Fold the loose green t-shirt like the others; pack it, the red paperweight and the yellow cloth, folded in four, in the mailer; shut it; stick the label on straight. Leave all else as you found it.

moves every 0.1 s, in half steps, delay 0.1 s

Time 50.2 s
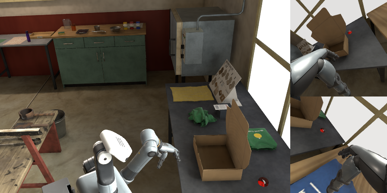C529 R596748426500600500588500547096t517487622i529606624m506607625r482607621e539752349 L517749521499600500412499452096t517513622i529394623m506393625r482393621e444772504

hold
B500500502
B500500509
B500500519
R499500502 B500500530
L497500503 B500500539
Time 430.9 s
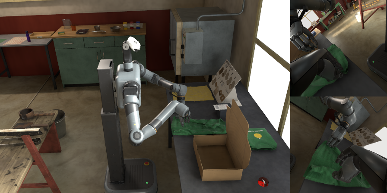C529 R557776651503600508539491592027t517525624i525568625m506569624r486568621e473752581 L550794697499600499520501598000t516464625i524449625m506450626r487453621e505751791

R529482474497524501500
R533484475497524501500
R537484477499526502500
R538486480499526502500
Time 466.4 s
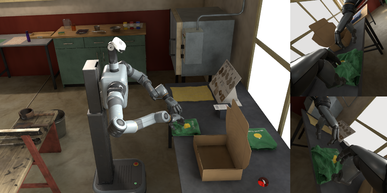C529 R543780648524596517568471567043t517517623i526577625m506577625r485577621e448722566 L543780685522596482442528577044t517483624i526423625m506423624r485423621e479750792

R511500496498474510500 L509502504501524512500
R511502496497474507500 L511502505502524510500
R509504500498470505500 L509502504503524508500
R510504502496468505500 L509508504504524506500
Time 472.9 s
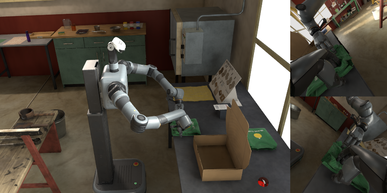C529 R549797647500599511500489599044t517516623i526577625m506577625r485577621e479723576 L549796684500599489500511599044t517483624i526423625m506423624r485423620e501730784

hold
Lr500500501
Lm500498501
hold
Rt500500501i500500499 L500508500
R500506500 L500508500500500500500
Rt500501500m500502500 L500508500497500501500
R500508500t500501500 L500510500495500502500
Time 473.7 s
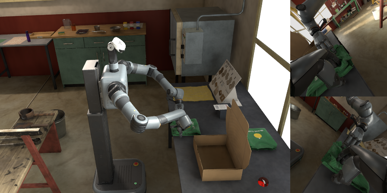C529 R549797648500599511500489599045t517516624i526577624m506577625r485577621e479723576 L549795684501599488500512599044t517483624i526423625m506423625r485423621e501731784

L499510502493500501500i500500499m500498500
Ri500499501 L499510502493500501500
hold
Rt500501500 L500510500497500501500
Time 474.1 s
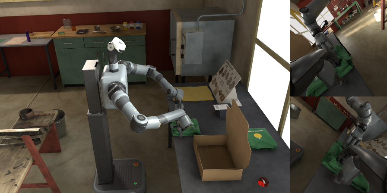C529 R549797647500599510500490599045t517516624i526577624m506578624r485577621e479723576 L549796684501599483500517599044t516483623i526423624m506423625r485423621e499732785

Rm500500501
hold
L500508500i500500501
hold
Rt500502500m500501500
Lt500501501
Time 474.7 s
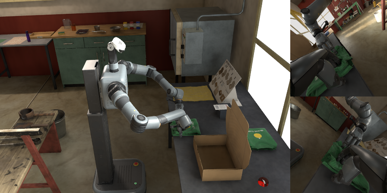C529 R549797647500599510500490599044t516516624i526577625m506577625r485577621e479723576 L549796685501598482500518598044t517483624i526423625m506422625r485423621e499732786

Rt501502500
Lm500500501
hold
Lt500502500
hold
Rt501502500 Lm500500499
Ri500500499
hold
Rt501503500
hold
Ri500501501m500499500r500499500 Lt501501500i500501500r500501500
Rt500506500i500496501m500495500r500495500 L501510498501502503500t500495500i499506500m500504501r500505500
R501508503500498500500 L500510496503502503500r500505500
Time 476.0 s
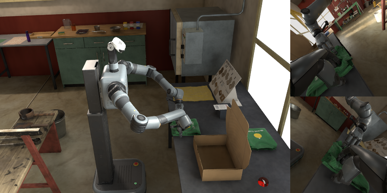C529 R549797647500599510500490599044t517517624i526577624m506577625r485577621e479723576 L549795685501598482500518598043t517483624i526423625m506423624r485423621e499732786

R500508504t500505500i500495500m500495500r500495500 L500510496i499506500m500505500r501506500
R501508503t500505500i499494500m500495500r500495500 L500508496497500501500t500495500i499506500m500506500r501506500
R501508503502500501500i499494500m500495500r500495500 L500508496496500500500t500495500i499506500r501506500
R501508503504500502500t500505500i499494500m500495500r500495500 L500508496496500500500t500495500i499507500m500505500r501506500
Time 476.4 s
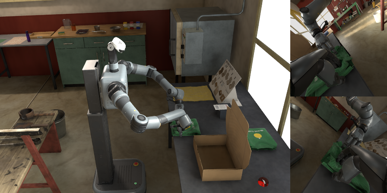C529 R549797648500599510499490599034t517522624i526573625m506572625r485570621e480724577 L549796684500598483500517598033t517479624i526430625m506427625r485430621e500732785

R501508503504500502500t500505500i499493500m500495500r500495500 L499508497495500502500t500495500i499507500m500506500r501506500
R501508503504500502500t500505500i499493500m500495500r500494500 L499508497493500501500t500495500i499507500r501506499
R501508503504500500500t500505500i499493500m500495500r501494500 L502510496493500501500t500494500i499508499m500505500r501507499
R501508503506500501500t500506500i499492499m500495500r501494500 L502510496491500500500t500494500i499509499m500506500r501506500
